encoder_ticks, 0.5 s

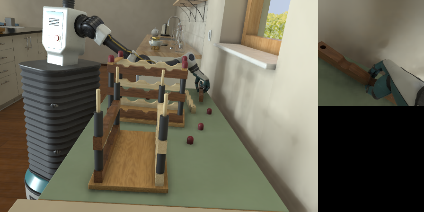R joints 36 45 59 10 -71 52, 487 -691 42, 0 0 -100, 34 -94 0, 19, tips 15 29 124, 24 62 125, 7 63 125, -9 38 59, -21 39 53. Torso joints 248. Base. Camera -1042 -1229 455, 83 46 -32, 50 -86 7
2460,2560,2719,2158,1235,2635,19,15,29,124,24,62,125,7,63,125,-9,38,59,-21,39,53,248,0,0,2048

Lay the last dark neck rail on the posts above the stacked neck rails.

2617,2579,2762,2171,1077,2469,5,16,45,119,23,54,122,6,55,122,-10,38,59,-21,39,53,248,0,0,2048
